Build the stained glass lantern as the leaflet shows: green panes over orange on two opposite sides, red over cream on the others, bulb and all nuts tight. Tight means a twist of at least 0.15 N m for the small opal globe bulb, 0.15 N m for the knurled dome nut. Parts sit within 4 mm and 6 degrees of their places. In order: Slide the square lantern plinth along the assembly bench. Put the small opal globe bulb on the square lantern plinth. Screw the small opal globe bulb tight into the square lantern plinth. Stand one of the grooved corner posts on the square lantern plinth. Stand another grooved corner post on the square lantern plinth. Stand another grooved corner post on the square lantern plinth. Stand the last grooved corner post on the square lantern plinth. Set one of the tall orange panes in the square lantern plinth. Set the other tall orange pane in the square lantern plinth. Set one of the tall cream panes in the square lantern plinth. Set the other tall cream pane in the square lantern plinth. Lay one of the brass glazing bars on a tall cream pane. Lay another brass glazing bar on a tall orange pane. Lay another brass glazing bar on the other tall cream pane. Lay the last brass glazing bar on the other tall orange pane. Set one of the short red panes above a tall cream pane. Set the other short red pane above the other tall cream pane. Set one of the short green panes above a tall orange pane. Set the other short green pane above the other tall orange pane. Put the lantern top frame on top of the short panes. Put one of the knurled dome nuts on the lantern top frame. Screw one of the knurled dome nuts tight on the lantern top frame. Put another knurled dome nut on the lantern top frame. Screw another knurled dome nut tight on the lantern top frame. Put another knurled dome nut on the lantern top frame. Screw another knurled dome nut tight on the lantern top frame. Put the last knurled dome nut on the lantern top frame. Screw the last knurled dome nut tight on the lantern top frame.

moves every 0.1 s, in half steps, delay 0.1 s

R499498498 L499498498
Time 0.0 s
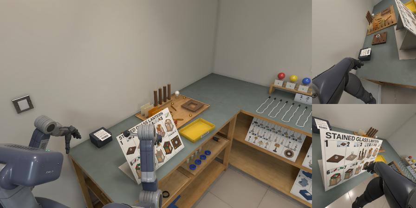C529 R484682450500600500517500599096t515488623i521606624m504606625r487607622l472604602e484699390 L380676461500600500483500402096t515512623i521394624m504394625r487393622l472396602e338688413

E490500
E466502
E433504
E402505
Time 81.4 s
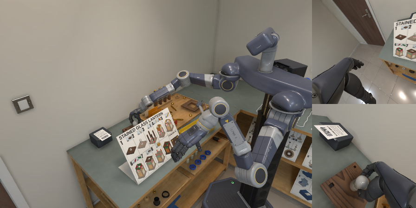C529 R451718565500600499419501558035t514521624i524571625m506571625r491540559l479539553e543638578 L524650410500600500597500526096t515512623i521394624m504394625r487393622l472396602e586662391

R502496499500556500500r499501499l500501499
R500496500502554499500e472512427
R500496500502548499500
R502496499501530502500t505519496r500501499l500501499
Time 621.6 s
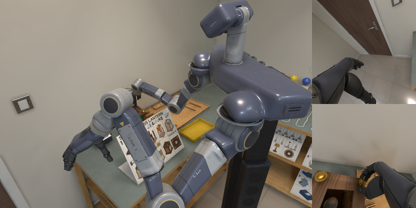C529 R451688583499600500481500598018t515530624i524563625m506563624r490542557l478541552e525654517 L443614367500600500600500506096t515512623i521394624m504394625r487393622l472396602e499626336

R503498500501582499500
R503498500500576500500t503512497m500498500r500501499
R503496500499562499500
R503496500499546499500
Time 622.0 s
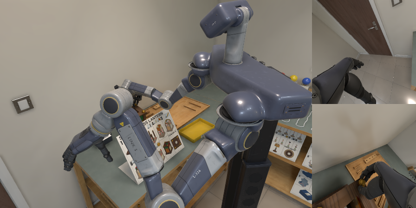C529 R451688583499600500539500592018t515530624i524562625m506562624r490542556l478542551e511645518 L443614367500600500600500506096t515512623i521394624m504394625r487393622l472396602e499626336

R503498500499530499500
R503498500499516499500
hold
R504496498500502500500
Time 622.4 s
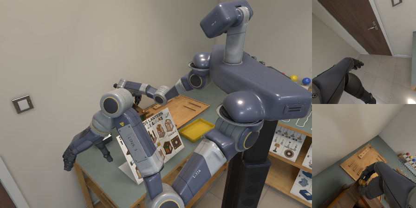C529 R451688583500600500556500583018t515530624i524562625m506563625r490543556l478542551e504638519 L443614367500600500600500506096t515512623i521394624m504394625r487393622l472396602e499626336

hold
Rt504512497m500497499
Rt503509498i499496499
R504498501499496499500t501503500i500499500m500499500
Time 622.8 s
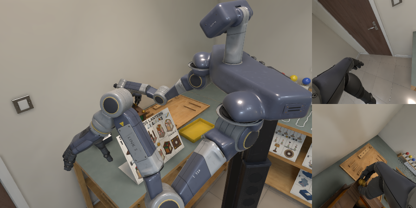C529 R451688583500600500556500583018t515530624i524563625m506563625r490543556l478542551e504638518 L443614367500600500600500506096t515512623i521394624m504394625r487393622l472396602e499626336

R504498501499492499500t500499500i500501500m500501500
R503498500499480501500t500498500i500502500m500503500
R503498500499466501500t500498499i500504500m500504500e535532501
R504500498500446500500
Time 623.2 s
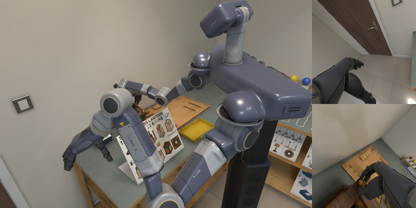C529 R451687583500600500547500589022t515527625i524564625m506564625r490543556l478542551e506640518 L442614367500600500600500506096t515512623i521394624m504394625r487393622l472396602e499626336

R504500498500426500500t500499500m500502500
R503500497500414500500
R503498497500410500500
R503498497500410500500r500500501l500500501
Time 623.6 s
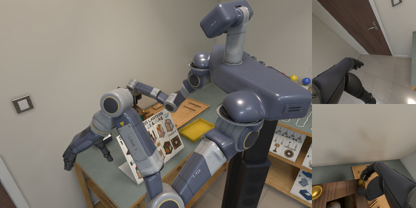C529 R451688583501600500491500600027t515525624i524567625m506567625r490543556l478542551e519651517 L443614367500600500600500506096t515512623i521394624m504394625r487393622l472396602e499626336

R501498499499412501500i500501500m500501500r500500503l500498504e548514510
R501498499499414501500r500499504l500499503
R501498499499416501500r500498507l501498505
R501498499499418501500r500499504l500500503
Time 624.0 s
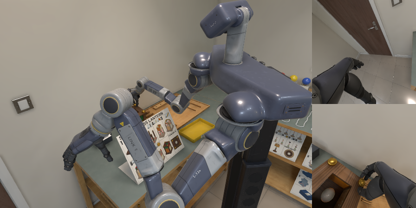C529 R451687583501600500431501573027t515525625i524568625m506568625r490542559l478540554e529655519 L443614367500600500600500506096t515512623i521394624m504394625r487393622l472396602e499626336

R503498500500418503500r499501503l500500503
R501500499499420501500r500500502l500500502
R501498499500426500500r500499503
R501496499500436500500
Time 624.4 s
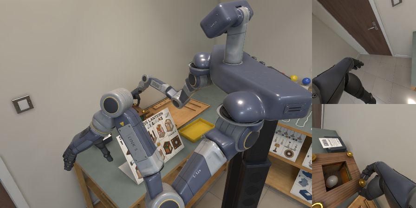C529 R451688583501600500402501520028t515525625i524568625m506568625r490541564l478540558e531650526 L443614367500600500600500506096t515512623i521394624m504394625r487393622l472396602e499626336

R503498497499446501500t500505500i500496500m501497500l501499502
R503498497499464501500t500506500m501496500
R503496497500482500500i500496500
Rt500501499i499500500m500501500
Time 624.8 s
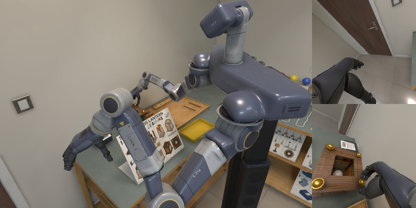C529 R451688583500600500401500486021t515529625i524565625m507565625r490540566l479539560e527642532 L442614367500600500600500506096t515512623i521394624m504394625r487393622l472396602e499626336

R503498497500504500500t500505498i499498499m499500499l500501499
R503498497500516500500t501510497i499496499m499497499r500500497l500500498
R501498499500526500500t501512497i499495499m500496499l501500497
R501498499500542500500t502508498r500500497l501500497
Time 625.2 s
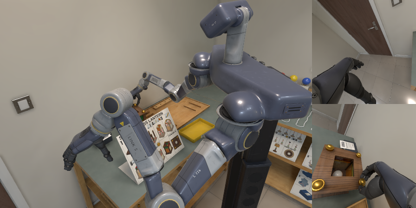C529 R451688583501600500400501493019t514530624i524564625m506564624r490540564l479539558e527643532 L443614367500600500600500506096t515512623i521394624m504394625r487393622l472396602e499626336

R501498499500558500500t502508498r500500497e522536471
R501498499500566500500t502509497r500500497l500500497
R501498499501570501500t502510497i500495498r500500497
R501498499500572500500r500500497l500501498
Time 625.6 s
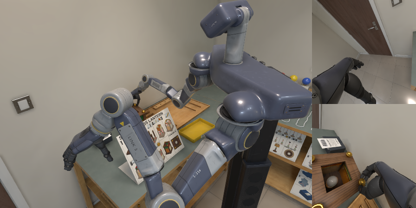C529 R451688583501600500405501530018t515531624i523564625m506564624r490540561l479539555e532650526 L443614367500600500600500506096t515512623i521394624m504394625r487393622l472396602e499626336

R501498499500572500500r500501497l500501498
R500498500501574499500
R500496500501576499500
R501496501500578500500t502510498r499501499l500501499
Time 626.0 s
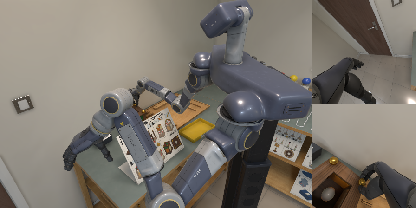C529 R451688583500600500440501580018t514530624i524564625m507563624r490541558l479540552e530655519 L443614367500600500600500506096t515512623i521394624m504394625r487393622l472396602e499626336

R501498501500580500500
R501496501501584499500e448474506
R501498501501584499500t503511497i499496499r500501499l500501499
R503498503500582500500
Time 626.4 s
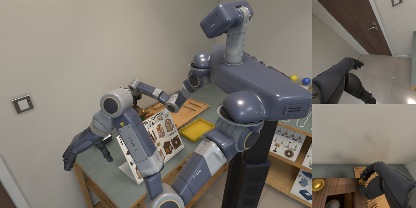C529 R451688583500600499489500599018t514530624i524563625m506563624r490542557l478541552e521652518 L443614367500600500600500506096t515512623i521394624m504394625r487393622l472396602e499626336

R503496503500576500500
R503496500500562497500r500501499
R504496501500546497500
R504496501499530499500t504511497
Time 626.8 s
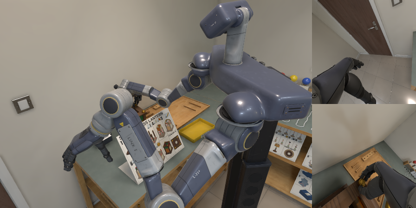C529 R451688583500600500543500590018t514530624i524563625m506563624r490542556l478542551e508643519 L442614367500600500600500506096t515512623i521394624m504394625r487393622l472396602e499626336

R504496501500518500500m499498499
R504496501500508500500
hold
Rm500498499
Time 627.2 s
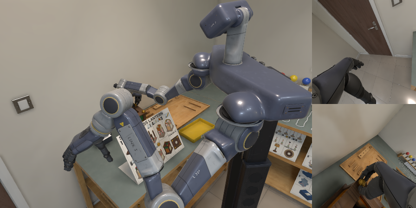C529 R451688583500600500556500583018t514530624i524563625m506563624r490543556l478542551e504638519 L443614367500600500600500506096t515512623i521394624m504394625r487393622l472396602e499626336

hold
R503498500500500500500
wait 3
R504498501499496499500t503510498i499497500
R506496503499490499500t501504499i500499500m500499500
R504496504499480499500t500499500i500501500m500501500
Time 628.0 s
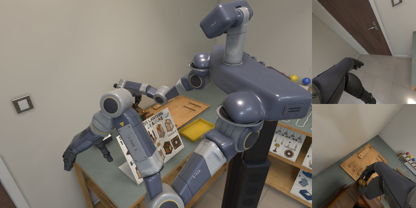C529 R451688583500600500556500583018t515530624i524563625m506563624r490543556l478542551e504638519 L443614367500600500600500506096t515512623i521394624m504394625r487393622l472396602e499626336

R504498501499466499500t500498500i500502500m500502500
R504498501499444499500t500499500i500503500m500503500
R504500498500426500500i500502500m500502500
R504500498499414501500
